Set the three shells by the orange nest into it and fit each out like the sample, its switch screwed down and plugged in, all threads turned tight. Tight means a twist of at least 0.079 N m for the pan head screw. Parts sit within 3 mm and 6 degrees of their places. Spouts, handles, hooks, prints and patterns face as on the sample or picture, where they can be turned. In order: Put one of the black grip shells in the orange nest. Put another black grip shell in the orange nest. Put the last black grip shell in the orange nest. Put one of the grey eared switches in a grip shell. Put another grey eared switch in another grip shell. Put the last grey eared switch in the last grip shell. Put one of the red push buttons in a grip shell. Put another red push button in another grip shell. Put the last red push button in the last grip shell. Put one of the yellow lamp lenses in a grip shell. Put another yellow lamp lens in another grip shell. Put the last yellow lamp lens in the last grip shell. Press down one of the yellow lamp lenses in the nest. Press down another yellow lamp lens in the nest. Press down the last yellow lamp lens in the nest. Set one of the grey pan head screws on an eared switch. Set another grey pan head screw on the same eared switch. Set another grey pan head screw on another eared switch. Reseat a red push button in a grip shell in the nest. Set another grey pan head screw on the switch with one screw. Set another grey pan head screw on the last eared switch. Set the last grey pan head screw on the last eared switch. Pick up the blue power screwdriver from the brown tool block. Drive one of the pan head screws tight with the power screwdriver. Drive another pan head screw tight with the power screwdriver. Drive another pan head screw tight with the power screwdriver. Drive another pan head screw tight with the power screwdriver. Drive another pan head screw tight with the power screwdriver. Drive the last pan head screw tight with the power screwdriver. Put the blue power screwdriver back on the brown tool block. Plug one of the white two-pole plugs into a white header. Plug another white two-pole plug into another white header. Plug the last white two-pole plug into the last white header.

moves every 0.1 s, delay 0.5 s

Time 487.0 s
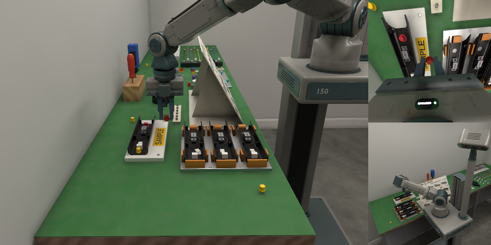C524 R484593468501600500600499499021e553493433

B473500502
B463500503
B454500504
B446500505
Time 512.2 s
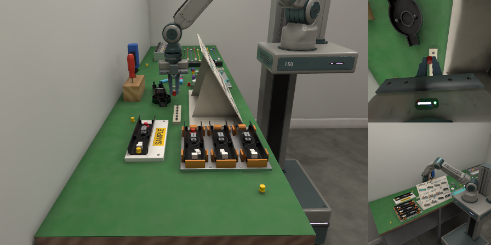C524 R490594531500600500600500506012e555477535

R504500446499501500500
R509500451
R515500457500501500500
R522500464500502500500
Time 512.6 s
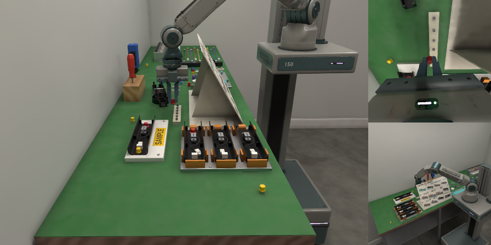C524 R489594507500600501600500504012e559486525

R529500470
R536499478499501500500
R542499484499501500500
R549500491500502500500
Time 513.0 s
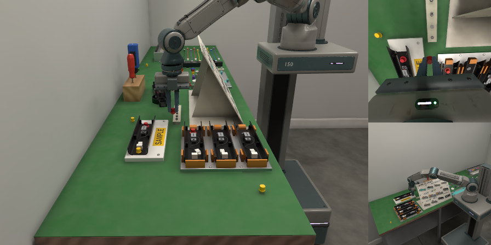C524 R490594484500600500600500503012e562496517

R553501495
R547504497501501500500
R535508499
R519512500
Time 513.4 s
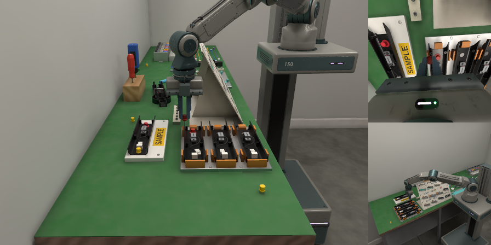C524 R502594471500600500600500501012e569496511

R507513500
R501509500
hold
hold
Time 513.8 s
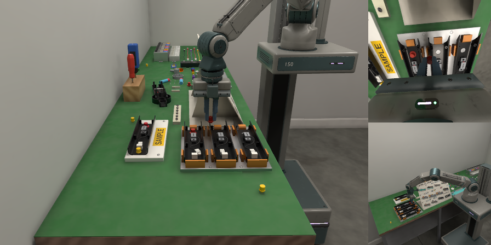C524 R522594467499600500600501499012e583486506

hold
R500504501
R500509502
R500512502
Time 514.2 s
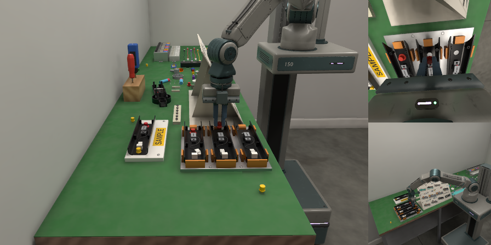C524 R527599467500600501600500499012e585486505

R500511501
R500509500
R501507499
R500504499
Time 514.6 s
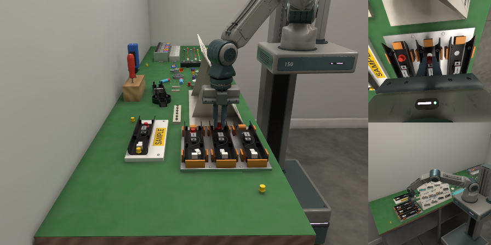C524 R527600468500600500600500499012e585487505

R500502500
hold
R500501501
R500501501500501500510
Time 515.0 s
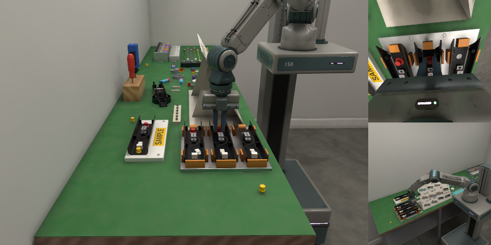C524 R527605468500600501600500499012e584490504

R500501501500501500505
R500501500500500500500
R500500500
hold
R500497500
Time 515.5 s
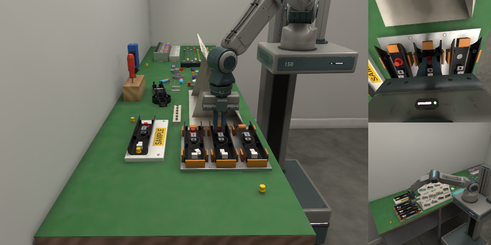C524 R527605468500600500600500499012e584490504

R500494500
R500489500500500500497
R498485500
R489481501
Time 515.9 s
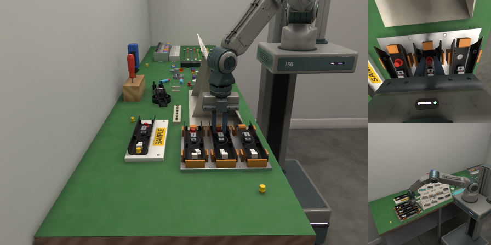C524 R527605468500600500600500498021e584490504

R478482502500500500507
R461488502
R450496503
R448500508
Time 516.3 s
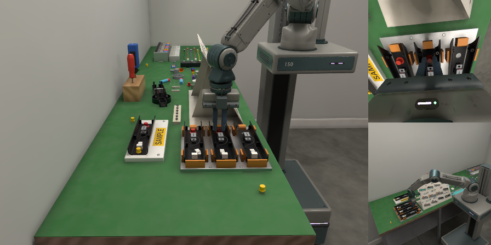C524 R527602468500600500600500498015e584489504

R452500513
R460500520
R466500527
R474500534
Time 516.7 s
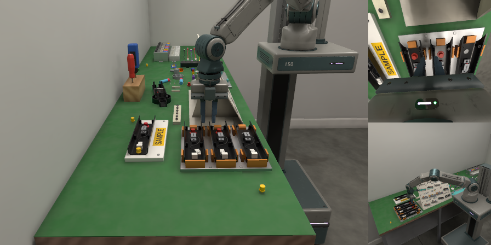C524 R515596469500600500600500498022e580488507

R482499540
R489499547
R495500553
R498500557
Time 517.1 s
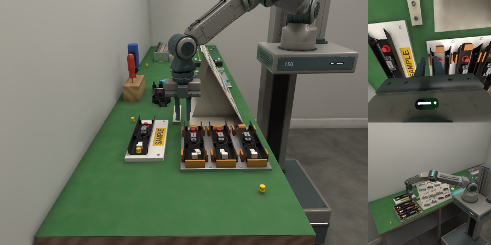C524 R497596476500600500600500498022e567498512

R500500558
R500499559
R500499559
R500500559
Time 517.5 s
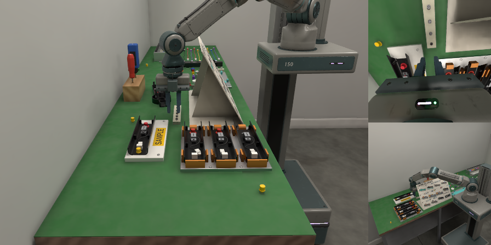C524 R490596493500600500600500498022e561494519

R500500558
R500500559
R500499559
R501500559
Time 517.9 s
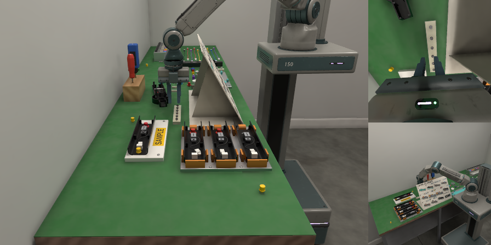C524 R490596518500600500600500498022e558483527

R500500558
R500500559e487492536
R500499559
R501500559
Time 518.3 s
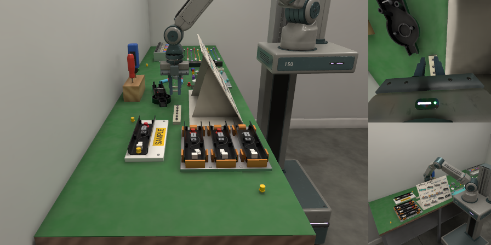C524 R491596542500600500600500498022e554476539

R500500558
R500500558
R500500559
R501500559
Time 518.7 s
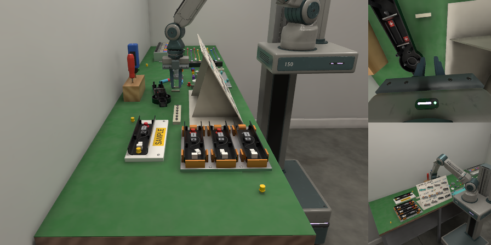C524 R491596567500600500600500498022e549472552

R502500556
R509500547
R519500534
R532501515
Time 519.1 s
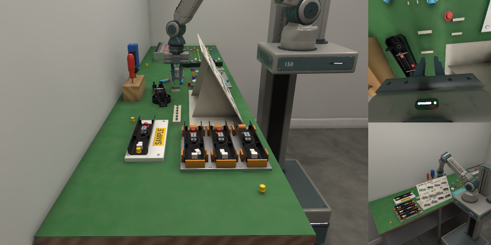C524 R492596592500600500600500498022e545471568

R538503499
R528508495
R512512497
R502509499
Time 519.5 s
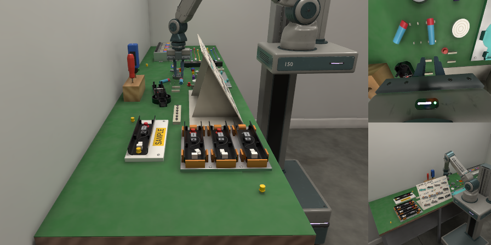C524 R495596613500600500600500498022e543471582

R500503500
R501500500
hold
hold
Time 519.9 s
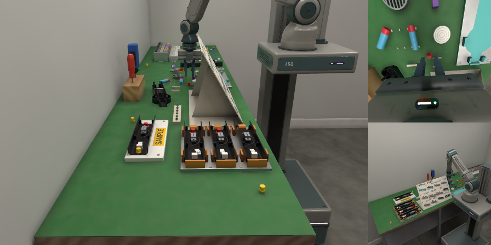C524 R507599614499600500600501498022e546466586

hold
R499504499
R498510499
R497514499
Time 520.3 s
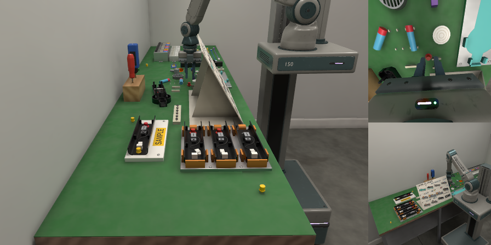C524 R507600614500600500600500498022e545467586

R497514500
R499512500
R500509500
R500505500
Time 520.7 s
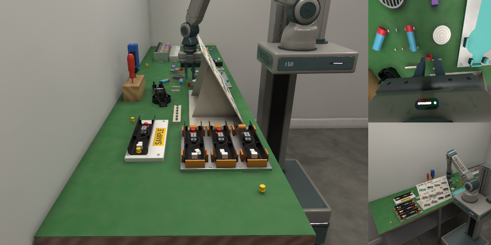C524 R507601614500600500600500498022e545468586

hold
hold
R500500500500500500478
hold
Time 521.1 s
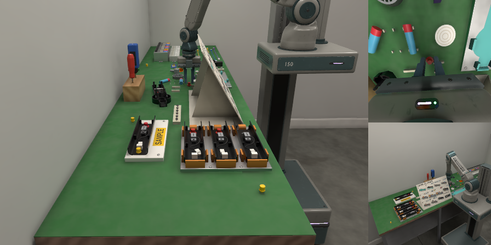C524 R506607614500600500600500498022e542472587

hold
hold
hold
hold
R500494499
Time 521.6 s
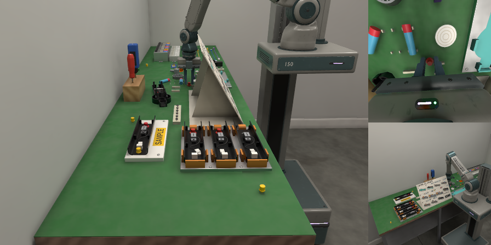C524 R506608614500600500600500498014e542473588

R500487499
R500478500
R499472501
R491473503
R481478504
R470488501
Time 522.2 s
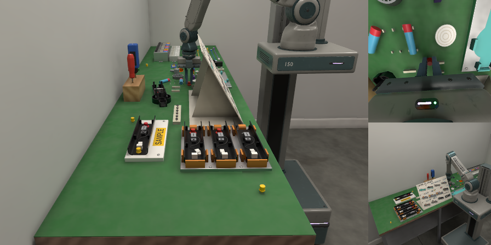C524 R506606614500600500600500498012e542473588

R466496494
R476500474
R489500455e502501476
R497500443e506497469
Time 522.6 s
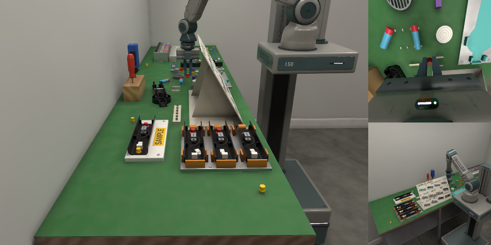C524 R504596614500600500600500498012e546466585

R500500441
R500500441
R500500442
R500500442
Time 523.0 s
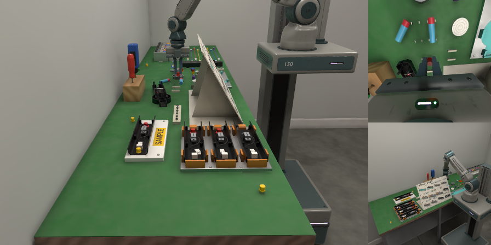C524 R492594608500600500600500498012e543470580

R500500442
R500500442
R500500441499500500500
R500500441
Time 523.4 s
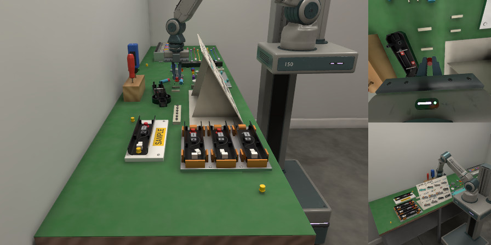C524 R492594584500600500600500498012e546469566

R499500442
R500500442
R500499442
R500500442
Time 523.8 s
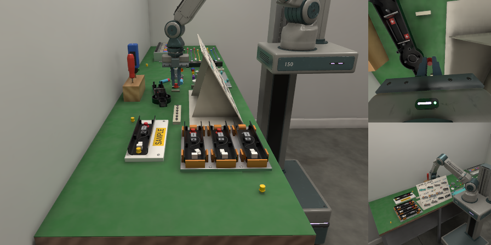C524 R491594559500600500600500498012e550471551

R500500442
R500500442
R500500441
R500500442
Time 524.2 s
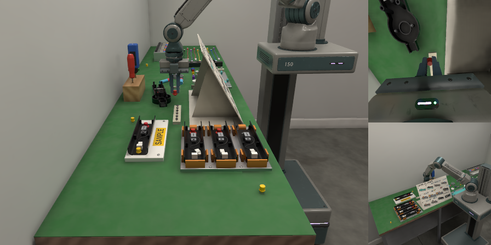C524 R490594535500600500600500498012e554475538

R501500443
R504500446
R509500451
R516500458
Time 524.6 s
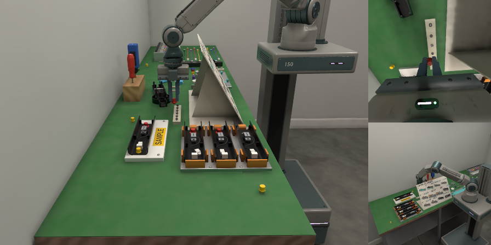C524 R490594510500600500600500498012e559482527

R523500465
R531500472
R537500478
R545499486
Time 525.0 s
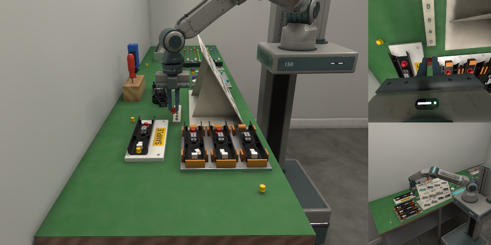C524 R491594487500600500600500498012e561493519

R551499493
R556499497
R557500499
R558500500
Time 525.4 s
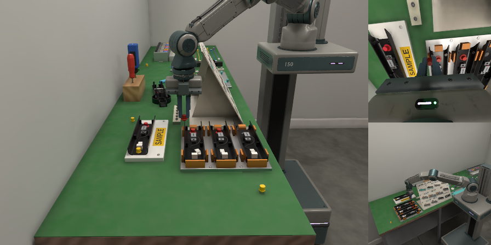C524 R501594473500600500600500498012e567496513

R557500500
R548504500
R536509500
R519513500
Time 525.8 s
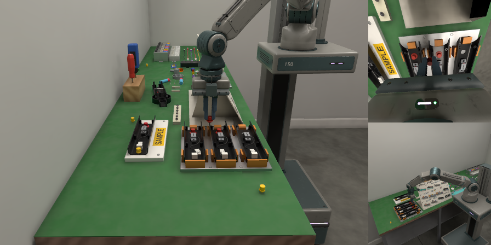C524 R523594469500600499600500498012e581485507

R507513500
R501509500
hold
hold
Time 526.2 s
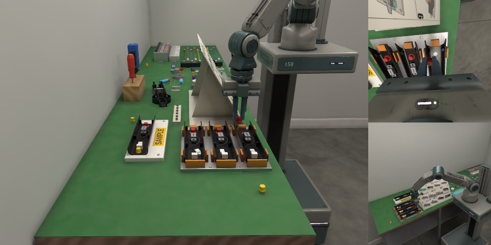C524 R544595469500600499600500498012e595476505

hold
R499505500
R499509501
R500511501
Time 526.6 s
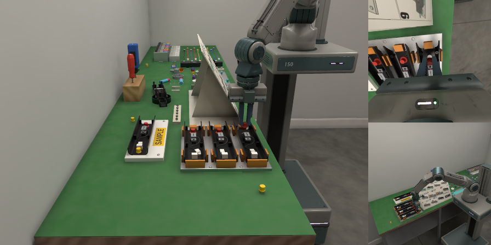C524 R548599469500600500600500498012e597477504

R500510500
R500509500
R500508500
hold
hold
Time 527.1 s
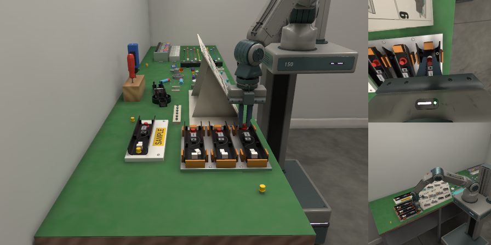C524 R547601469500600500600500498012e597479504

R500502500500500500510
R500502500500500500505
hold
hold
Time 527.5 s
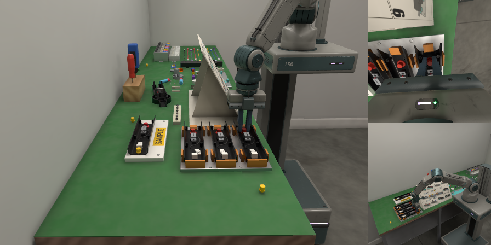C524 R547605469500600500600500498012e596481503

R500499500
R500497500
R500494500
R500490500
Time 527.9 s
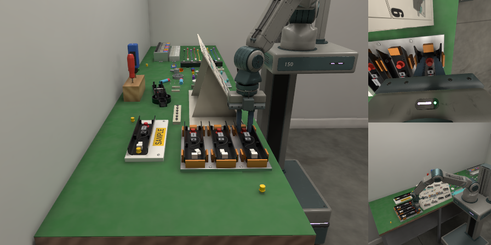C524 R547605469500600500600500498021e596481503

R498484500
R491481500
R481481500
R465487500e480502506
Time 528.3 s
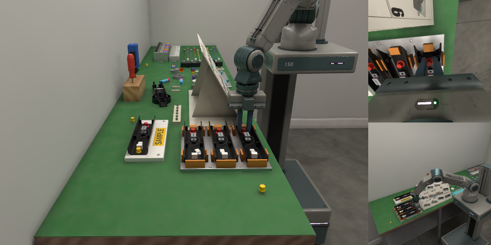C524 R547605469500600499600500498017e596481503

R453493501e471512505
R447497501e467519505
R446497500
R446496500
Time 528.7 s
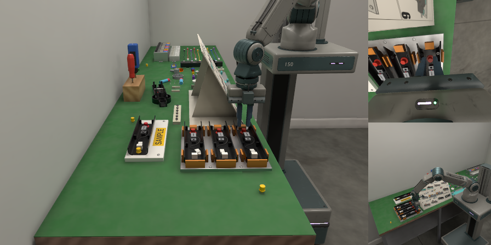C524 R546599469500600499600500498017e596478504

R446497501
R447498500
R448497500
R454497500
